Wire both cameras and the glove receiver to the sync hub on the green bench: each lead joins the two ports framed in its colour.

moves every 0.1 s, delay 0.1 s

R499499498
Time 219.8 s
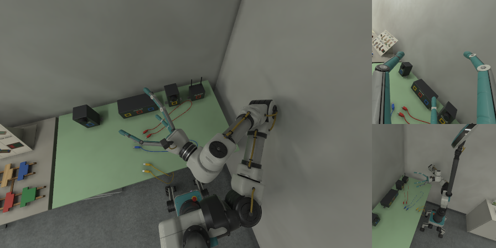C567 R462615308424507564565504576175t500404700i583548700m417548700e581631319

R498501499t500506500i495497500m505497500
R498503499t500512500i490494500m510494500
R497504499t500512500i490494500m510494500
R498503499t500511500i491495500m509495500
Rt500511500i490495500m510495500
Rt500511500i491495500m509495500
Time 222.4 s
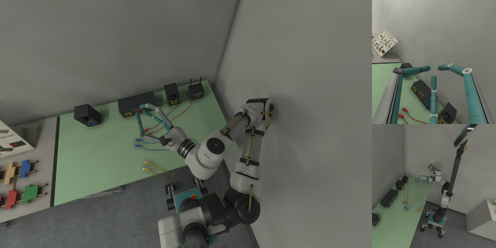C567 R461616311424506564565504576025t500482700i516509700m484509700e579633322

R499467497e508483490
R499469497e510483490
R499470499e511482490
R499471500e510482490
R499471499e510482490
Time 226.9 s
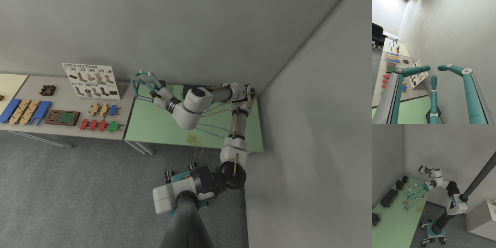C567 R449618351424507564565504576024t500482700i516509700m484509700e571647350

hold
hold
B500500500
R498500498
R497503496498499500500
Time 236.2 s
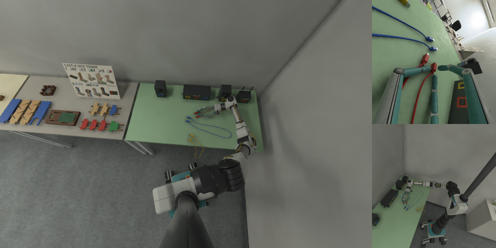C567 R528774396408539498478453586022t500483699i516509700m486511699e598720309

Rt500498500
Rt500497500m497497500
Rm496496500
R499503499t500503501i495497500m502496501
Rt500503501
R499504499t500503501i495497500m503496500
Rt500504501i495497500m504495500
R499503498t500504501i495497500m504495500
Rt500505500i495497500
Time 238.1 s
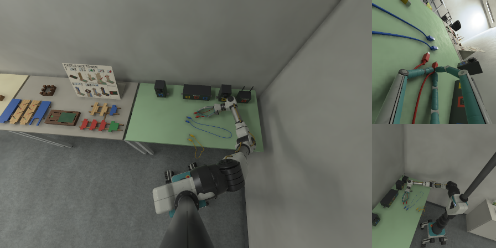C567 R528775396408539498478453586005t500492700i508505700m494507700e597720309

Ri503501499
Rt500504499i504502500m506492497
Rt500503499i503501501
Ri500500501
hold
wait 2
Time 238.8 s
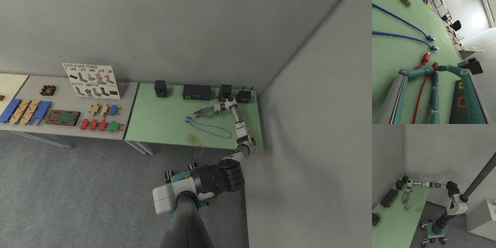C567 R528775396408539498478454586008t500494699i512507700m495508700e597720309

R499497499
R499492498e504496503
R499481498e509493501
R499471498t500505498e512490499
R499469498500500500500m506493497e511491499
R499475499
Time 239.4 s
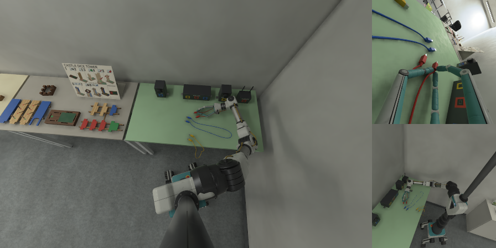C567 R528771396408539497478454586008t500492700i512507700m495508700e600718308

R499483499
R500489499
hold
hold
hold
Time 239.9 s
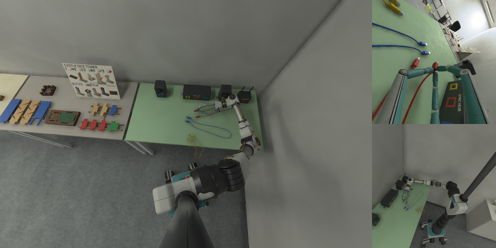C567 R528764396408539497478454586008t500492700i512507700m495508700e603716307

hold
hold
Re493506501
Re484515499
Re475524497
Re467528497
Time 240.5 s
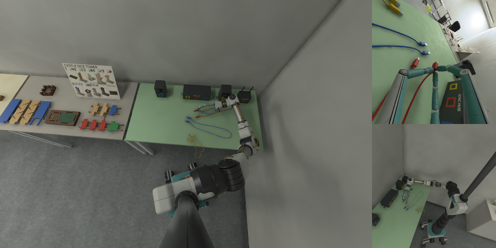C567 R528764396408539497478454586008t500492700i512507700m495508700e601718307

Re463528499
Re460526501
Re457524504
Re455520507
Re461515508
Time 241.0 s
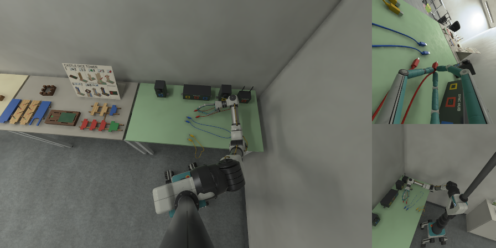C567 R528764396408539498478454586008t500492700i512507700m495508700e587729305

hold
hold
hold
hold
hold
R501493498497503500500e507499496
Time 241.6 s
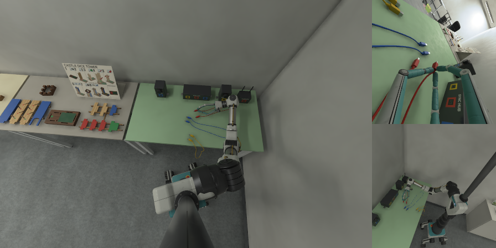C567 R528764396408539497478454586008t500492700i512507700m495508700e577734306

R503487497494507501500e515500489
R509482496490512502500e518503481
R515480494487516503500
R521481494486518503500
R526483494485519504500
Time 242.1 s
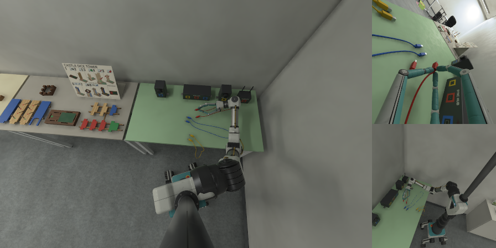C567 R530759396408538504488462592008t500492700i512507700m495508700e582735301

R531485493485519504500
R534487493485519505500
R537489493485519506500
R538491493485519507500
R540493493485518507500
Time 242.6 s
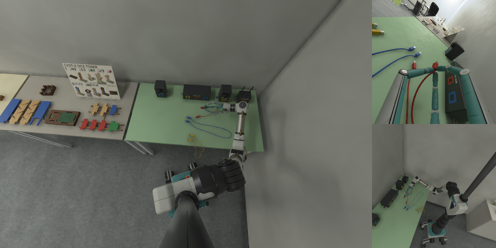C567 R543754395409536521516482597008t500492700i512507700m495508700e587738290

R541494493485518507500
R542495493486518508500
R543496494486519508500
R543497494486519509500
R543498494486518509500
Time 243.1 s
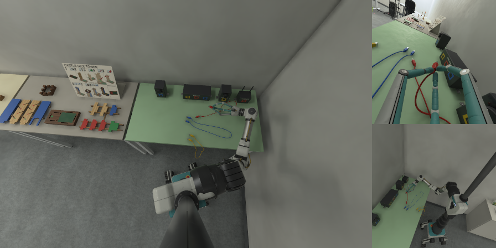C567 R560752394413533537541505591008t500492700i512507700m495508700e590739280

R544500494487518510500e503501487
R544500495487518510500
R544501495487518510500
R543501495488518511500
R543502495488518512500
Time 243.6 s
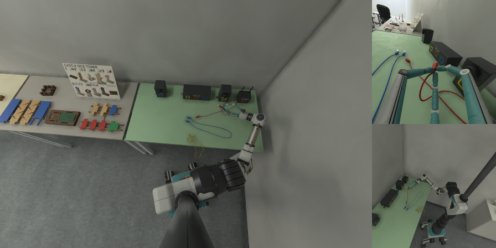C567 R579752394421530553560529574008t500492700i512507700m495508700e592740274

R543503496489519512500
R543503497489519512500
R542505498489518513500
R542505498490518513500
R541506499490518514500
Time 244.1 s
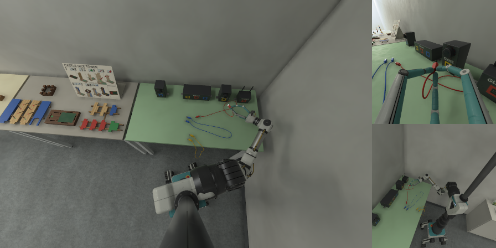C567 R597753394431527567570550551008t500492700i512507700m495508700e592740270

R539506499491518514500
R537507500491518515500
R536508501492518515500
R534509502492518515500
R532510504493518515500
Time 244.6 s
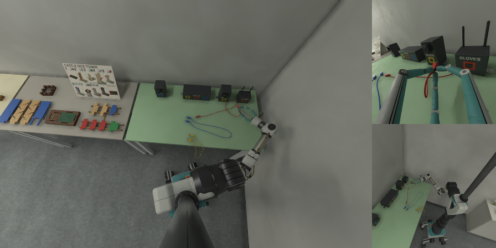C567 R615756395445525580567570525008t500492700i512507700m495508700e592740268

R529511505493518516500
R525512507494518516500
R521512509495517516500
R515512509496516514500
R509510509497513512500
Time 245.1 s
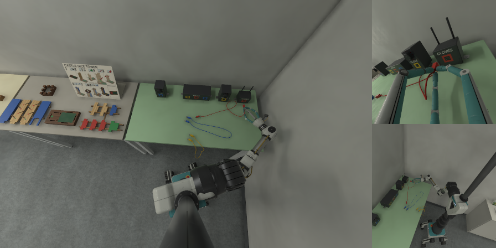C567 R627761399460522589553585502008t500492700i512507700m495508700e589742269

R505508507498510509500
R502504505499507506500
R500503502499504504500
R499500501
hold
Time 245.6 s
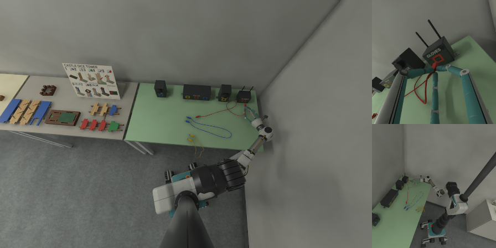C567 R631765402470520593541591493008t500492700i512507700m495508700e584744271

hold
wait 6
R500497499
hold
hold
R499498499
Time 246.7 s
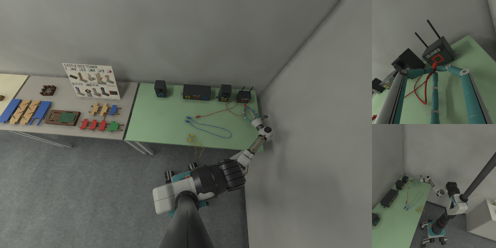C567 R631765402470521593540591493008t500492700i512507700m495508700e584744271

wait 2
R500499505
R500500510500499499500
R501500513
R501501512
R500501510500499499500
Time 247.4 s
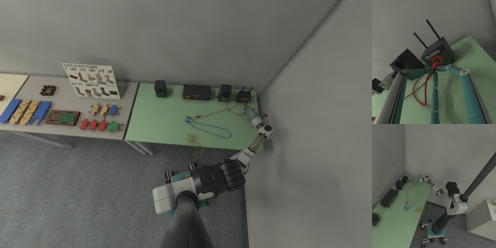C567 R631765405470521593541591493008t500492700i512507700m495508700e585743274

R499500508
R498500506500500499500
R497500504
R497500503
R497501503
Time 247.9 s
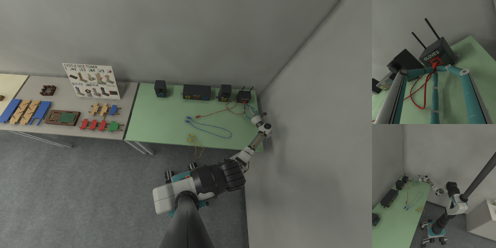C567 R631766409470521593542591493008t500492700i512507700m495508700e586742277

R497501503
R497501503
R497500503
R497500503
R498499502
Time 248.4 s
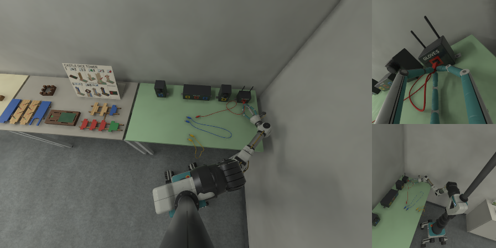C567 R630767410470521593542591493008t500493700i512507700m495508700e586742278

R499498502
R500497503500501500500t500504499
R500497503501503500500t500503499
R499497503501507500500
R498497503502511500500
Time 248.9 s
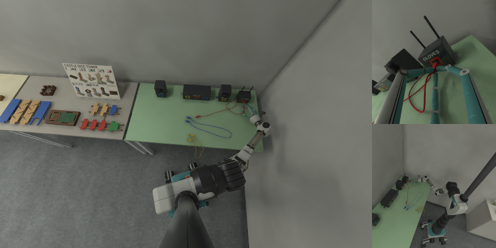C567 R630767411471521593542591493008t500492699i512507700m495508700e585742279

R497497502502513500500e472512499
R497498502502514500500
R497498502502514500500
R497498502503514500500
R498498502502510500500
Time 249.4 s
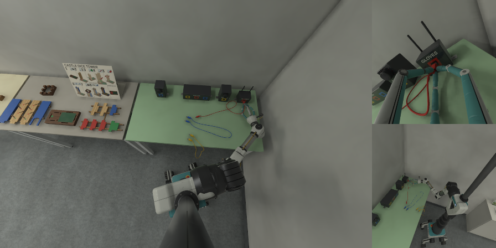C567 R631767412487519597540591488008t500492699i512507700m495508699e575747277

hold
R500498502501503500500
hold
hold
hold
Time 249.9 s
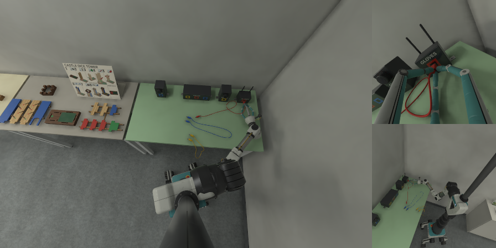C567 R631767412494517598539591486008t500492699i512507700m496508699e569748276

R500498504
R500497506
R500497508
R500497510
R500498511
R500498511t500502500
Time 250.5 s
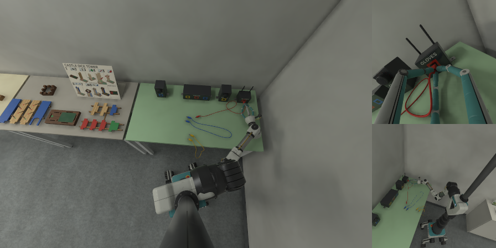C567 R632767413494517598539591486008t500493699i512507700m496508699e569748277

hold
hold
hold
hold
hold
R499497511
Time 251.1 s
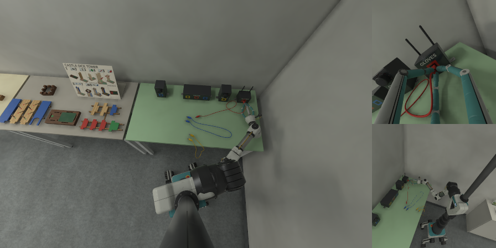C567 R632766414494517598539591486007t500494698i512507700m496509699e570748278

R499496512
R498496512
R496497511500500500500
R495498510
R495500510
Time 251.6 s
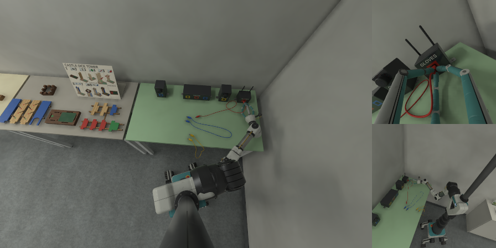C567 R632766415494518598539591486008t500494698i512507700m496510699e570748279

R496502510
R499502509
R501502508
R503501508
R504499508
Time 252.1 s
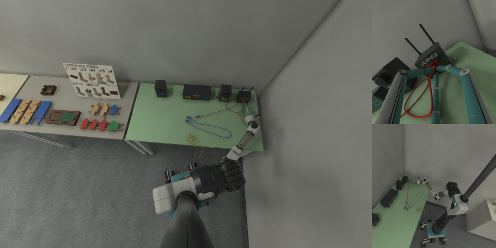C567 R632767415494517598539591486008t500494698i512507700m496510699e570748279

R504497508
R502495508
R501494508
R499495507
R498497507t500503499
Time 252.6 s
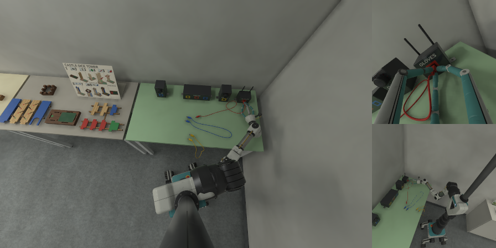C567 R632767415494518598539591486010t500491700i512507700m494509699e571748279

hold
hold
hold
R498497504
R498497502
R498497500
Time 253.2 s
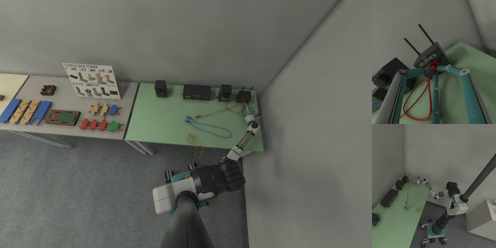C567 R632767415494518598539591486010t500491700i512507700m495509698e570748279

R498498498
R498498498
R498498498
hold
hold
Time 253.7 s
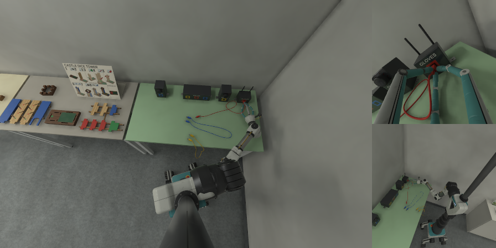C567 R631767413494518598539591486010t500490700i512507700m495508699e569748277

Rt500503499
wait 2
Rt500494499i501500499m490499500
R499498500t500490499i503502499m485500500
R499498499t500490500m484500500
R500498497t500497500m494502500
R500498494m502501500
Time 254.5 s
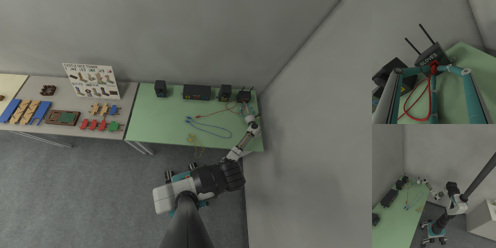C567 R631767414494517598539591486025t500480699i515509699m482508699e569748277

R500496492t500502500
R500495490499499497500
R500493488499499493500m501500500
R500491485498497487500
R500489482498496482500
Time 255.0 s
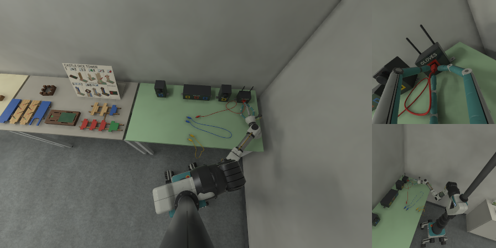C567 R631766411494518598541590486024t500482699i515509699m484509699e569749274

R500488480497495479500
R500488481497495477500
R500488482497495477500
R500488484497494476500
R500488485497494477500
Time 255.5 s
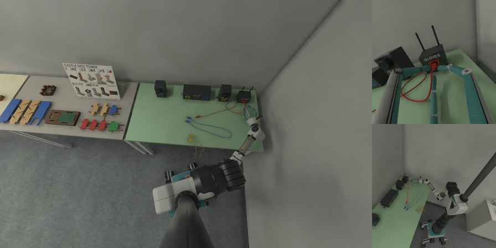C567 R632763404494524597566574486024t500482699i515509699m484509699e571749266

R500489486497493477500
R500490487497493477500
R500489487497493477500
R500490488497493477500
R499489488497492477500
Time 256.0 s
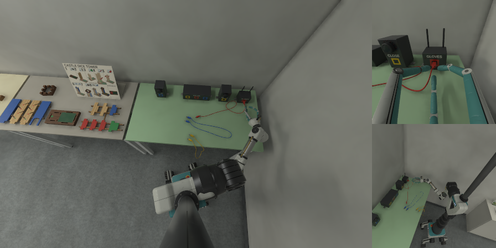C567 R632759399494530595587548490024t500482699i515509699m484509699e576748259

R500490488497492477500
R500490488497492478500
R500491490497493481500
R499493492498494485500
R499495494498496489500
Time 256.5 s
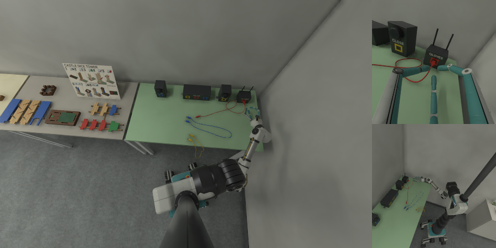C567 R632756394494536593598518499024t500482699i515509699m484509699e582745252

R499496496499497493500
hold
hold
hold
B499500501
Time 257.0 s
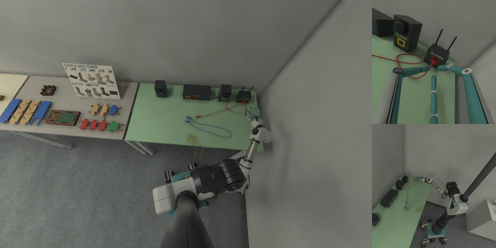C567 R632755393494538592600508503024t500482699i515509699m484509699e585744250

B494504510
B484509525
B473516543
B464520557
B459523566
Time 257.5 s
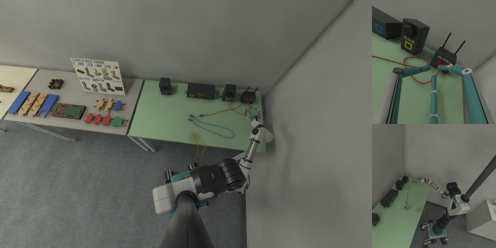C567 R631756392494538592600509503024t500482699i515509699m484509699e582744249

B457523568
B459522564
B465518554
B475513539
B487506521
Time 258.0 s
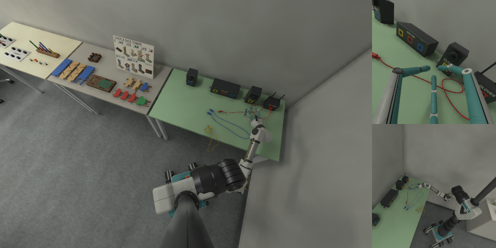C567 R633755393494538592600508503024t500482699i515509699m484509699e586744251

hold
hold
hold
hold
hold
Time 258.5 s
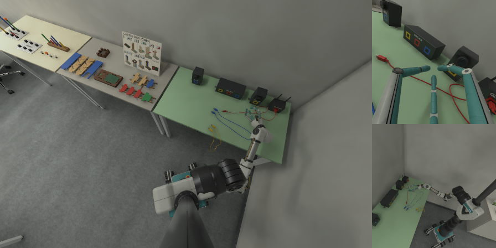C567 R633756393494538592600509503024t500482699i515509699m484509699e585744250

hold
hold
hold
hold
hold
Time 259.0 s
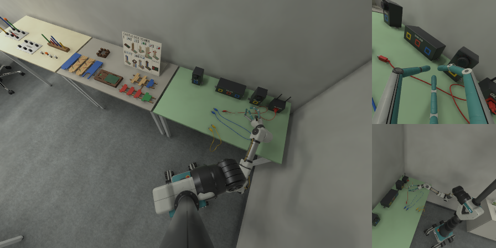C567 R632755393494538592600508503024t500482699i515509699m484509699e585744250

R499497499500496498500
R499495499500491496500
R497494499500485494500
R496493499501481492500
R493494499501478491500
R490495500502477490500
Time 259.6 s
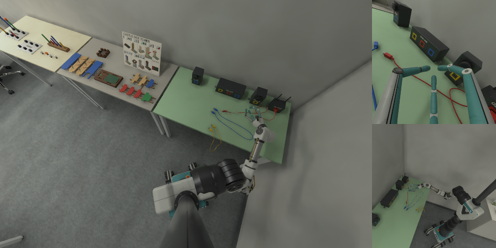C567 R631754393484538591599503516024t500482699i515509699m484509699e593740249

R488496500502477490500
R487497501503477491500
R486498500503477491500
R486499501503477491500
R485500501504477491500
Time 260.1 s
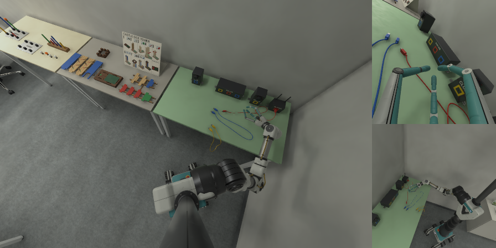C567 R625754392461539583588489546024t500482699i515509699m484509699e604732253

R485501502504477492500
R485503501505477492500
R485504502505477492500
R484505502506477492500
R484506502506478492500
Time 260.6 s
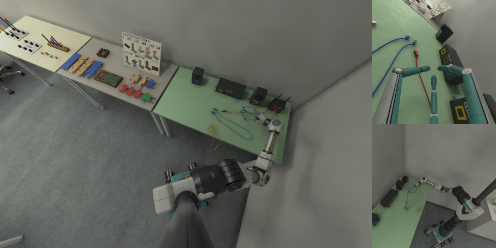C567 R618755392441540570567476570024t500482699i515509699m484509699e611727262

R484508503506478493500
R484510503507478493500
R484512504507477494500
R485514504507477494500
R487514504506480494500
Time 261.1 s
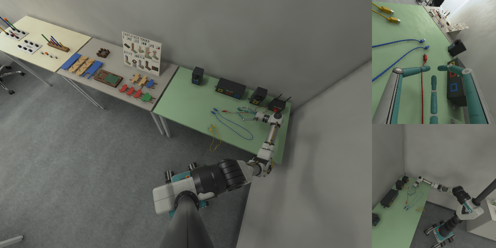C567 R610759393425541553539463584024t500482699i515509699m484509699e614722276

R490513503506483495500
R493509501504488497500
R495506500503492498500
R496503499
R497501499501498499500
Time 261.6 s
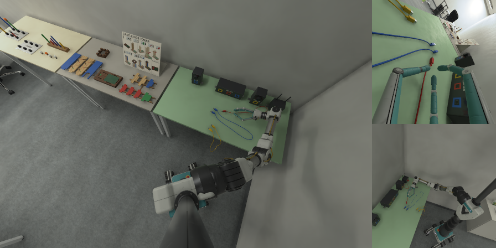C567 R606765393417542538517455588024t500482699i515509699m484509699e614716290

hold
R498499499
hold
hold
hold
hold
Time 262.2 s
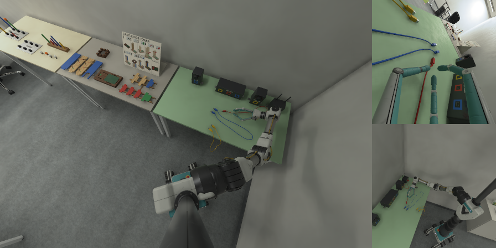C567 R605766393417542536516455588024t500482699i515509699m484509699e613716291

hold
hold
R498498497
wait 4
R491499502500499500500t500504500i497498500m504498500
R482501507500497500500
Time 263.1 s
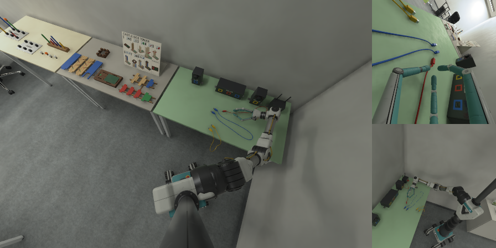C567 R605766393417542536516455588023t500482699i515509699m484509699e613716291

R471504513500495500500t500501500i499499500m501500500
R465508516500493499500t500509497i488493496m511494496
R467510514500492499500t500501500i499499500m501500500
R474512511500492499500t500505499i493496498m507496498
R483511507500494500500t500496502i506503502m495503502
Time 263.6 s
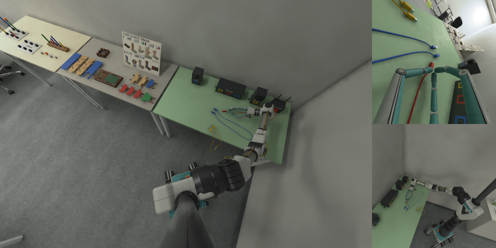C567 R594769398414542530508455589007t500489698i508505698m492505698e609717298

R489510503500496500500
R494508500i505503502
R496507498
R498505497
R498503498
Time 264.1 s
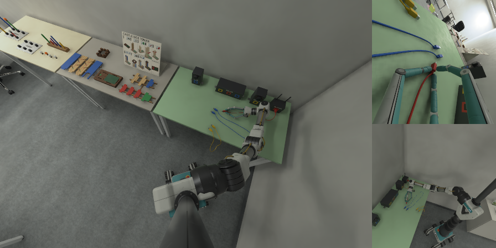C567 R591774399413542525504455589015t500486699i512507700m489508699e605714306

hold
Rm498499501
hold
Rm497498501
Rt500498501
Rm496498501
Rt500497501
R498502497
